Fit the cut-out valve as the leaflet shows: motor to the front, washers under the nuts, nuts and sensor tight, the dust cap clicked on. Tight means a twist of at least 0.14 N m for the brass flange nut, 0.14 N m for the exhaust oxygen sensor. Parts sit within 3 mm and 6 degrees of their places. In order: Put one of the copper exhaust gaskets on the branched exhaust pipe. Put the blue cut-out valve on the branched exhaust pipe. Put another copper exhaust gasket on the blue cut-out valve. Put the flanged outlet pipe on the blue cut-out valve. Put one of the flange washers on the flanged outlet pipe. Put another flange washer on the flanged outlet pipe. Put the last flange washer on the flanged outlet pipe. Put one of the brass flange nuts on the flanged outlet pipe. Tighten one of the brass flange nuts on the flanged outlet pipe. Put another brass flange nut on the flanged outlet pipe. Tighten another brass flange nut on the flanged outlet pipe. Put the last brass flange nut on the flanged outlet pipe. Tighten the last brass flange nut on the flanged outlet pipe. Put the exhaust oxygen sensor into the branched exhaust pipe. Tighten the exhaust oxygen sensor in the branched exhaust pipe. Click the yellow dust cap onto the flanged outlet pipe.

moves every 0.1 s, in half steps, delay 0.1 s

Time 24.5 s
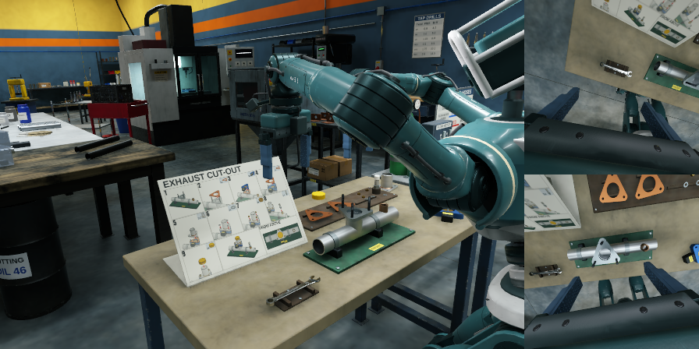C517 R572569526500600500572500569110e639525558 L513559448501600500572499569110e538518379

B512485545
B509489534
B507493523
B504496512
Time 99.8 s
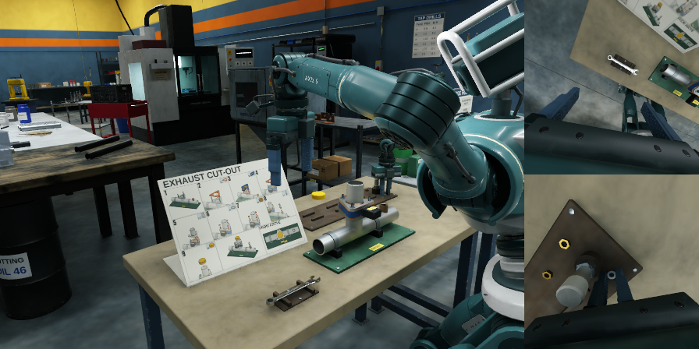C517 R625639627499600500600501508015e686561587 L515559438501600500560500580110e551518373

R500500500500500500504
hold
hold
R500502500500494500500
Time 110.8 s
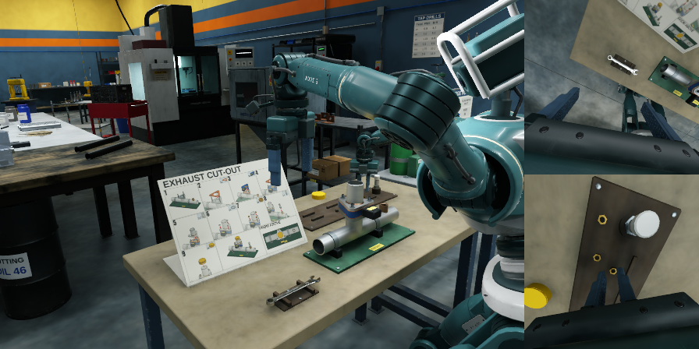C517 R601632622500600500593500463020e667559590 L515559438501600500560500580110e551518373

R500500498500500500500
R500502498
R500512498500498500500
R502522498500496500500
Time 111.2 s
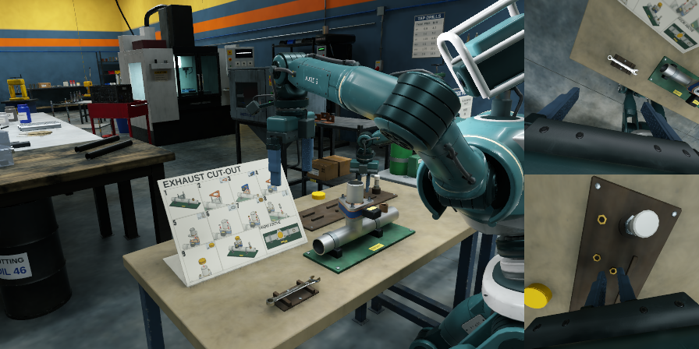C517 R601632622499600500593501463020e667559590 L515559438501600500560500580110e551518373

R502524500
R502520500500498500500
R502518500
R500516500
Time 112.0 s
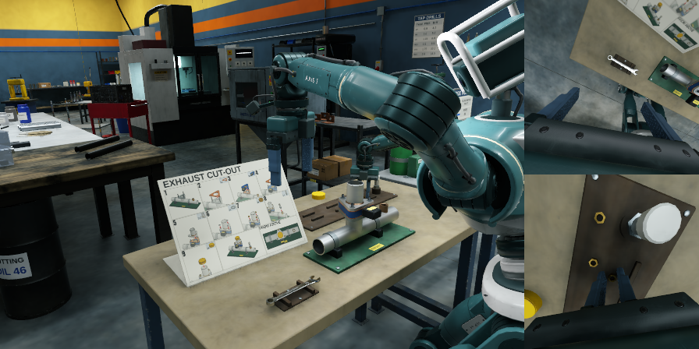C517 R601639622499600500594501465020e667562590 L515559438501600500560500580110e551518373

hold
hold
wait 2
R500502500500500500487
hold
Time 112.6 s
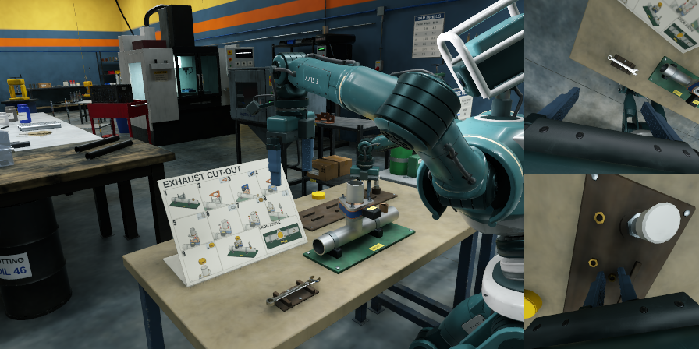C517 R601639622499600500593501465023e667562590 L515559438501600500560500580110e551518373

R500502500
hold
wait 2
R500492500
R500478500
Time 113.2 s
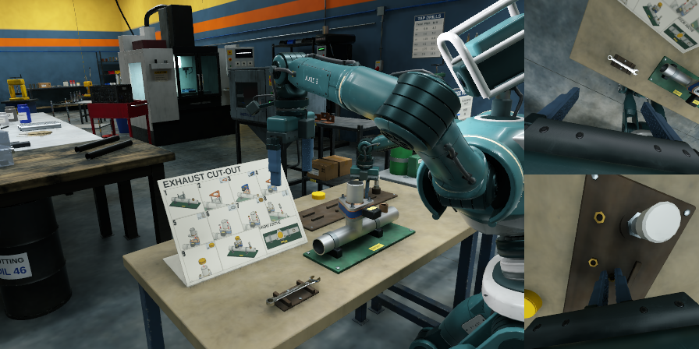C517 R601639622499600500593501465013e667562590 L515559438501600500560500580110e551518373

R498456496
R496440488500504500500
R493426468500506500500
R490420448500506500500e514464500
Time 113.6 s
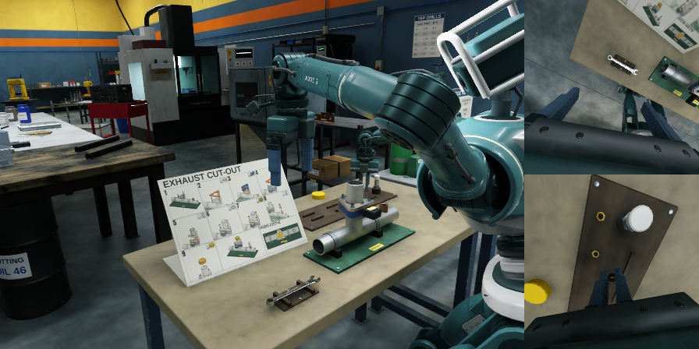C517 R601628620499600500593501463013e669559590 L515559438501600500560500580110e551518373

R486424432500506500500
R482432423498508500500
R481440415498508498500
R479444411500506498500
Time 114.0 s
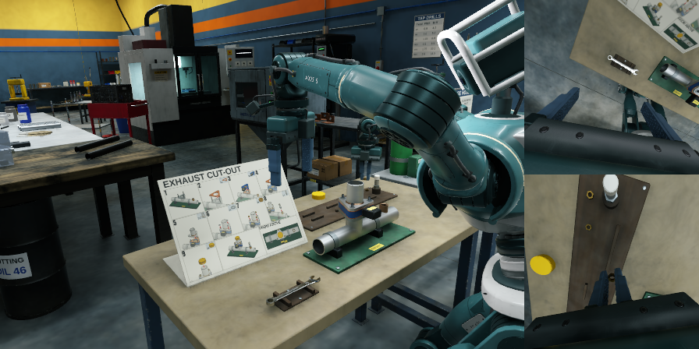C517 R598613605499600500591501458013e672552589 L515559438501600500560500580110e551517373

R479452407500506500500
R479456405498508500500
R479460405498508500500e476474497
R477462403498506500500
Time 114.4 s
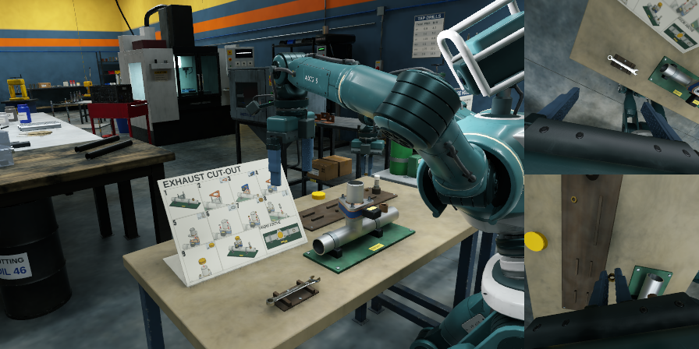C517 R594604587499600501589501454013e670549589 L515559438501600500560500580110e551517373

R479466401500506500500
R479468401500506500500
R479472401498508500500
R477474401498508498500
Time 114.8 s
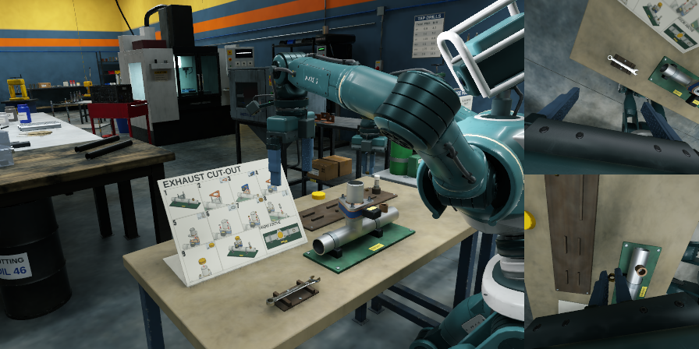C517 R589595563499600501586501449013e662543588 L515559438501600500560500580110e551518373

R477478399500506500500e435466482
R479482397500506500500e435464478
R479486397498508500500
R477492399498508500500
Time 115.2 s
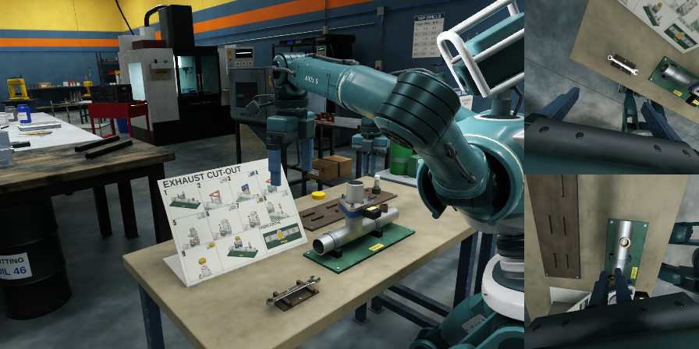C517 R585591541500600501583500445013e648536585 L515559438501600500560500580110e551518373

R479502411498506500500
R486510426500504500500
R491520454
R495522480498502500500
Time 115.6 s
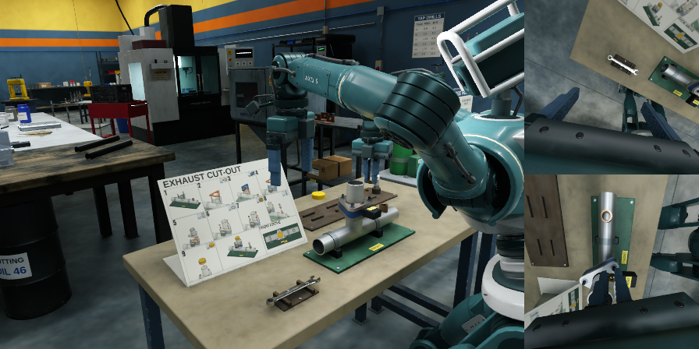C517 R581592523500600501581500441013e634533578 L515559438501600500560500580110e551518373

R500516496
hold
hold
hold
R500502502
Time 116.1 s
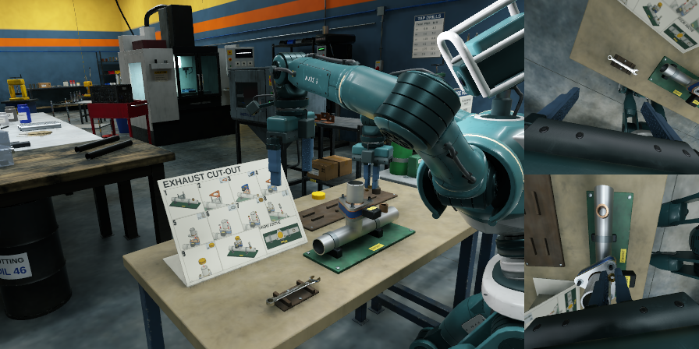C517 R581594522500600500581500441013e632534577 L515559438501600500560500580110e551518373

R498506502500500502500
R498510502
R500510502500502502500
R500510502
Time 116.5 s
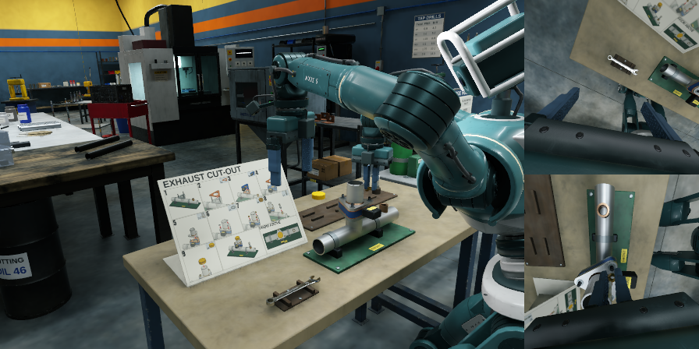C517 R580596522499600500580500441013e632535578 L515559438501600500560500580110e551518373

R500510500
R500512500
R500512500e500498500
R500510500
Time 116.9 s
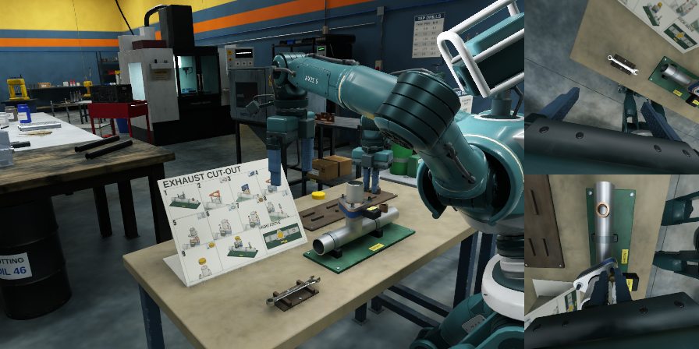C517 R580598523499600500580501440013e632536578 L515559438501600500560500580110e551518373

R500510500
R500512500
R500510500
R500510500
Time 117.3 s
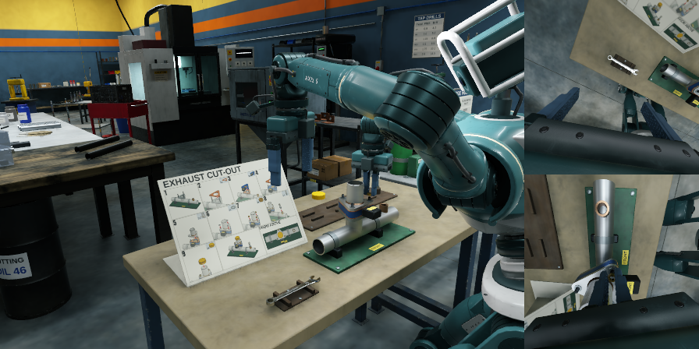C517 R580601523499600500580501440013e631536578 L515559438501600500560500580110e551518373

R500510500
R500510500
R500510500
R500508500
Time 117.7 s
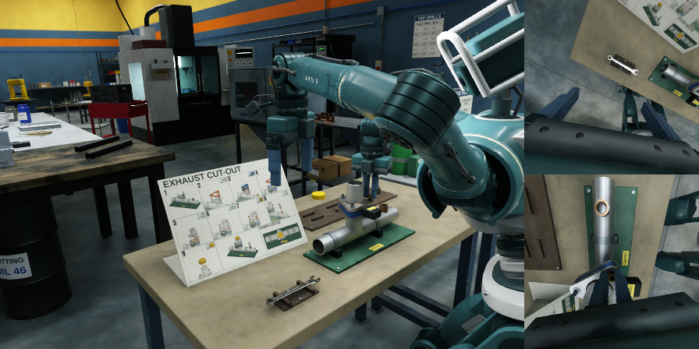C517 R580602523499600500580501440013e631537578 L515559438501600500560500580110e551518373

hold
hold
R500502500500542500500
R502502498498586500500
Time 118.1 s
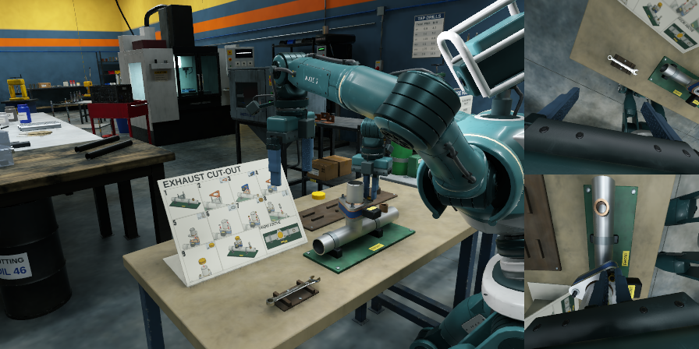C517 R581603523499600500578501438013e631538578 L515559438501600500560500580110e551518373

R502502498498606500500e502482494
R500502498500608500500
R500502498500608498500
R500502498498606500500
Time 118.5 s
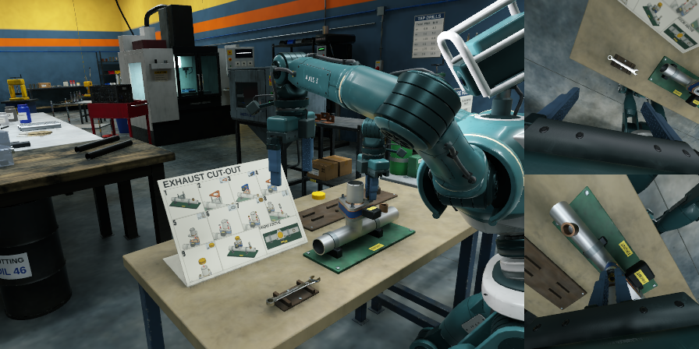C517 R581603522499600500514500401013e631534577 L515559438501600500560500580110e551518373

R498502498500606500500e498480490
R498502498500600498500
R498502500500564498500
R500502502500516500505
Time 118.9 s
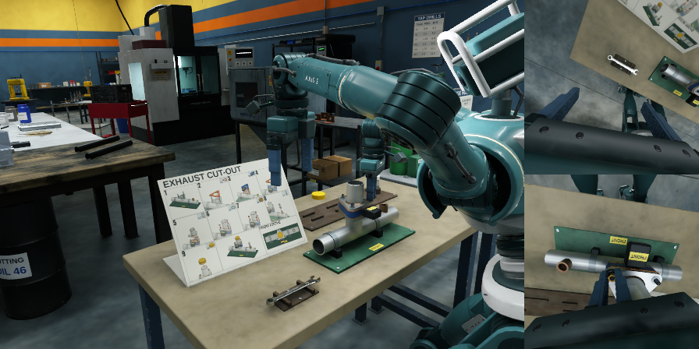C517 R581603521499600499444499417013e631531576 L515559438501600500560500580110e551518373

R500502504500460502500
R502500504500416500500e502510506
R502500502502396500500
R500500502502394500500
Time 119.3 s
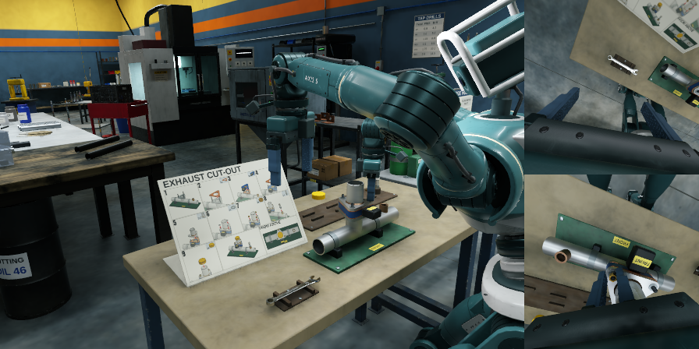C517 R581603522499600499477499403018e631532576 L515559438501600500560500580110e551518373

R500500504500394502500
R498500504500394502500
R498500504502394500500e500514506
R498500504502402500500
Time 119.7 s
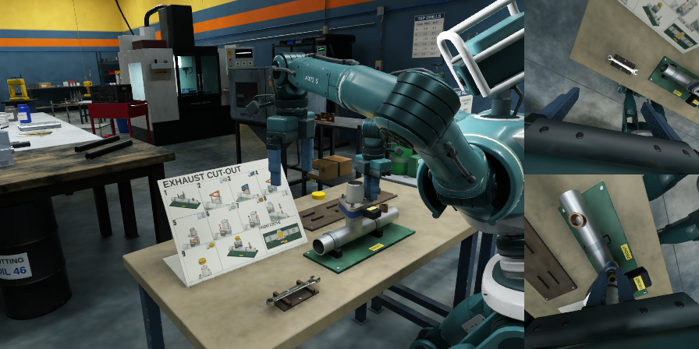C517 R581604522499600499553500415018e631536578 L515559438501600500560500580110e551518373

R498500502500438500500
R500500500500484500493
R502500498500540500500
R502500496500582500500e502482496
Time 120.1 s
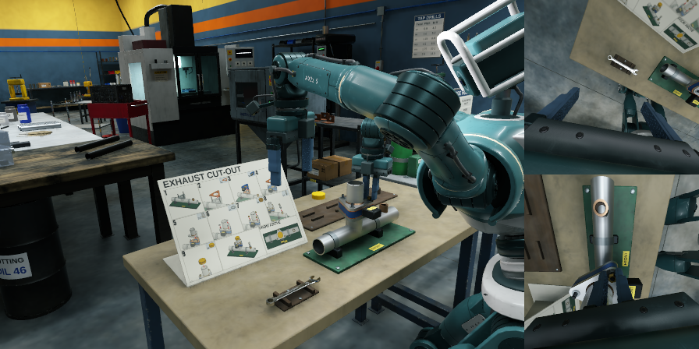C517 R581604523499600500577501436015e631538579 L515559438501600500560500580110e551518373

R502500496498602500500
R500500496498606500500
R500500496498606500500
R498500496500606500500e498476490
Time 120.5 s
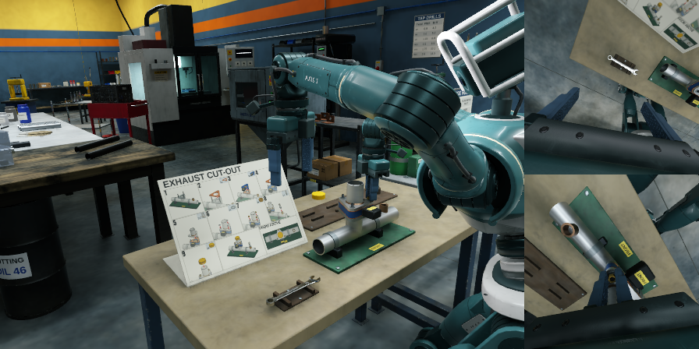C517 R581604522499600499514500401014e631535578 L515559438501600500560500580110e551518373

R498500496500606498500
R498500498498600498500
R498500500500564500500
R498500502500516500510
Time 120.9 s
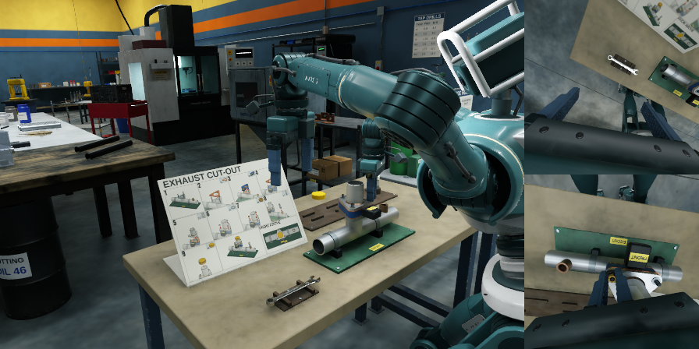C517 R581604521499600499444499417014e631531576 L515559438501600500560500580110e551517373

R500500504500460500504
R500500504502416502500e502510506
R502500504502396502500
R500500504500394500500
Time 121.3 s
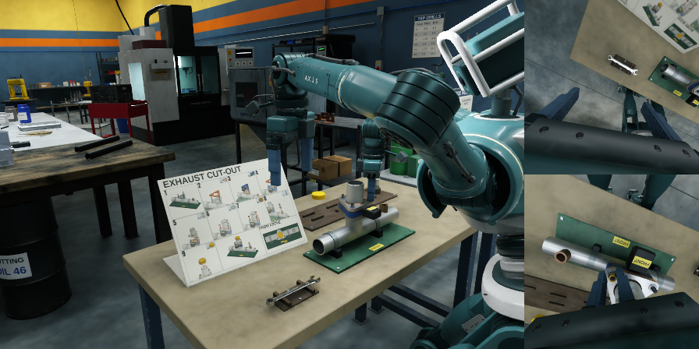C517 R581604522499600500478499403018e631532576 L515559438501600500560500580110e551517373

R500500504500394500500
R498500504502394500500
R498500504502394500500e500512504
R498500502500402500500
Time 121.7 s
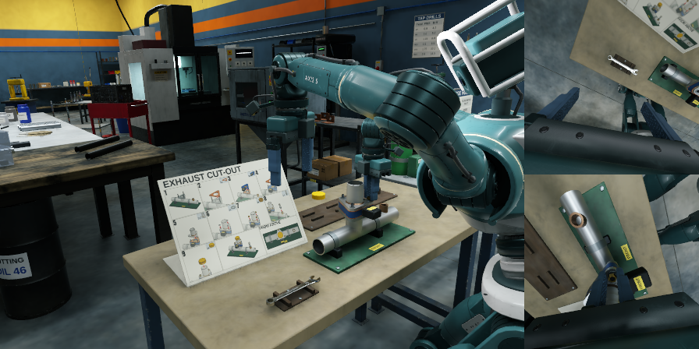C517 R581604522499600500553500415018e631536578 L515559438501600500560500580110e551517373

R498500502500438500500
R500500502500484500492
R502500498500540500500
R502500496500584500500
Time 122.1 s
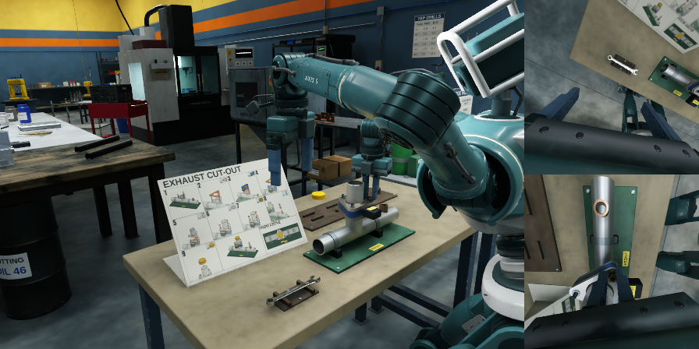C517 R581603523499600500577500436014e631538578 L515559438501600500560500580110e551518373

R502500496500602500500e502480496
R500500496498606500500
R500500496498606500500
R498500496498606500500e500478490
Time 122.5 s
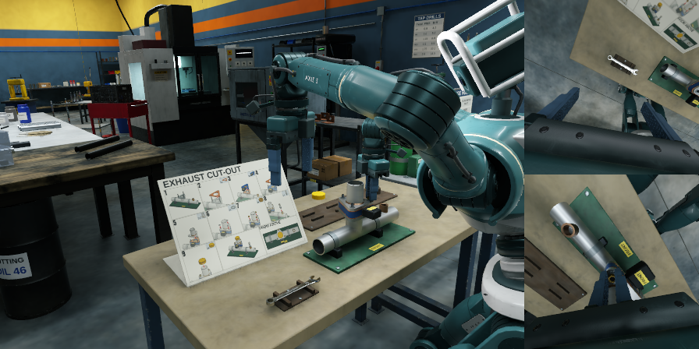C517 R581604522499600499513500401013e631535578 L515559438501600500560500580110e551517373

R498500496500606500500
R498500498500600500500
R498500500500564500500
R498500502500516500505
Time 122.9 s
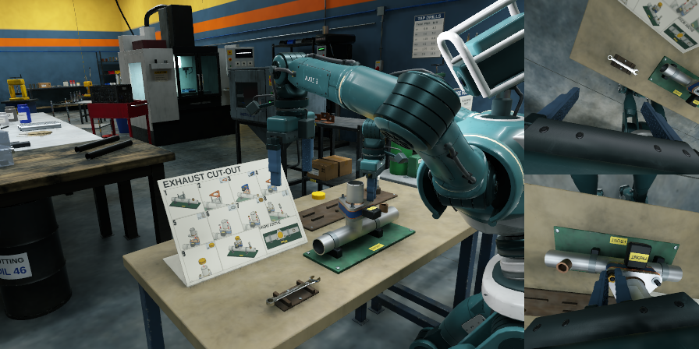C517 R581604521499600500444499417013e631531576 L515559438501600500560500580110e551518373

R500500504500460500500
R500500504500416500500
R502500504500396500500e500516506
R500500504502394500500
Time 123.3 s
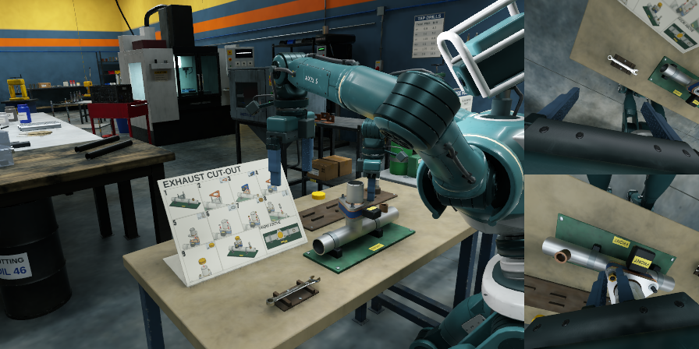C517 R581604522499600499477499403018e631532576 L515559438501600500560500580110e551518373

R500500504502394502500
R498500504500394502500
R498500504500394500500
R498500504502402500500e498510502
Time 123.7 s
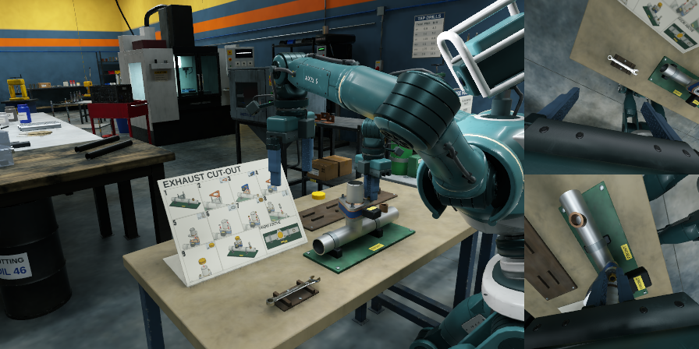C517 R581603522499600499544500410018e631536578 L515559438501600500560500580110e551518373

R498500502500438500500
R500500500500484500493
R502500498500540500500
R502500496500582500500
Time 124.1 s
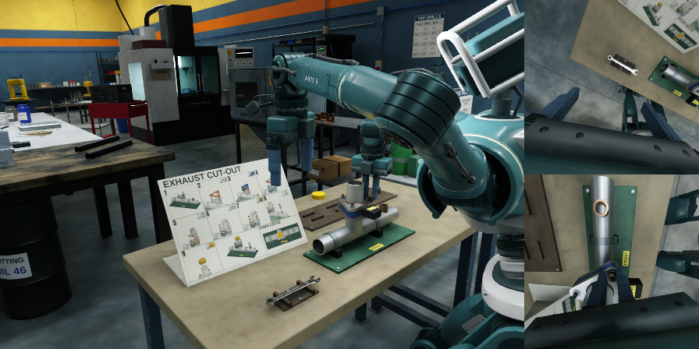C517 R581603523499600500577501436015e631538579 L515559438501600500560500580110e551518373

R502500496498602500500
R500500496498606500500e500480492
R500500496500606500500
R498500496500606500500
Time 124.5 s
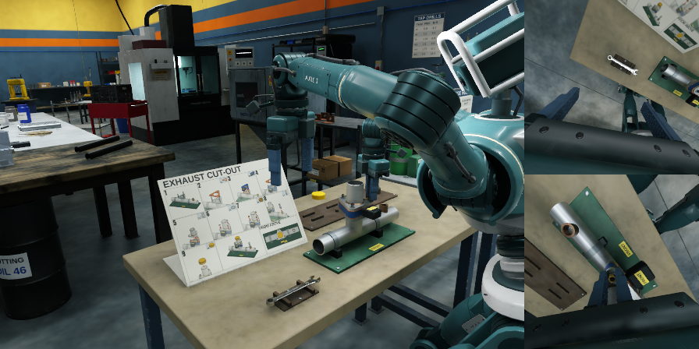C517 R581604522499600499514500401014e631535578 L515559438501600500560500580110e551518373

R498500496498606500500
R496500498498600500500e500478490
R498500500500564500500
hold
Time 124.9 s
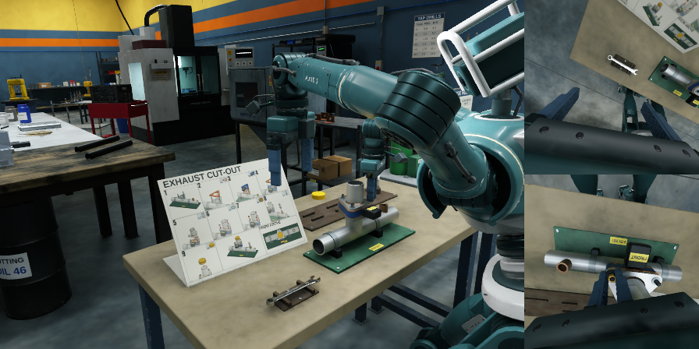C517 R581604521499600499444499417014e631531576 L515559438501600500560500580110e551518373

R498500502
R498500502500500500500
R498500502500492500510
R500500504500456500504
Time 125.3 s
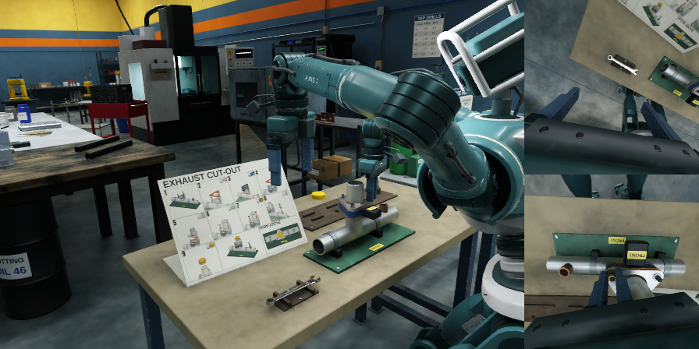C517 R581604521499600499441499419014e631530575 L515559438501600500560500580110e551518373

R500500504502416500500
R502500504502398500500
R500500504500394500500
R500500504500394500500e502516508
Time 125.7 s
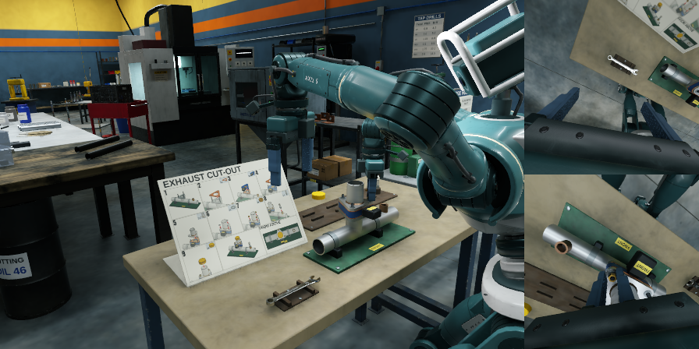C517 R581603522499600500497500400018e631533577 L515559438501600500560500580110e551518373

R498500504500394502500
R498500504500394502500
R498502504502402500500
R498500502502438500500
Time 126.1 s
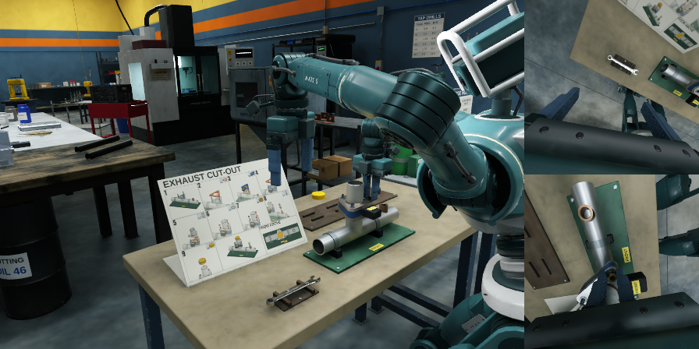C517 R581603523499600499568500427018e631537579 L515559438501600500560500580110e551518373

R500500498500484500492
R502500498500540500500e502486496
R502500498500584500500
R502500498498602500500
